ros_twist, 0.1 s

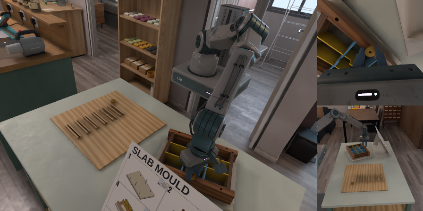R 601 327 892, 0 0 -100, 94 -33 0, 26. Base. Camera 1005 471 1454, -63 -50 -59, -67 74 9

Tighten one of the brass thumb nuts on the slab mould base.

twist: {linear: {x: 0.005, y: -0.006, z: 0.000}, angular: {x: 0.00, y: 0.01, z: 2.16}}
gripper: {position: 0.041}
cmd_vel: {linear: {x: 0.000, y: 0.000}, angular: {z: 0.00}}
